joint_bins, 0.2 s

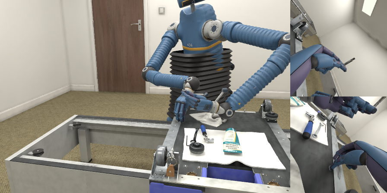R joints 70 -15 -90 82 0 -79 76, 588 477 21, 26 11 -96, 89 36 28, 18, tips 15 26 144, 24 59 142, 7 59 142, -8 32 71. L joints 32 85 -57 101 68 60 108, 628 547 202, 39 -83 40, -90 -43 -2, 0, tips 16 -32 144, 14 -52 143, 7 -36 66, -10 -36 57. Torso joints 113. Camera 1417 1496 517, -49 -83 -27, -86 51 -2

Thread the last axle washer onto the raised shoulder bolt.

128 127 133 125 139 127 121 47 128 127 128 128 128 128 128 128 128 128 128 128 128 128 128 128 128 128 128 0 128 128 128 128 128 128 128 128 128 128 128 128 128
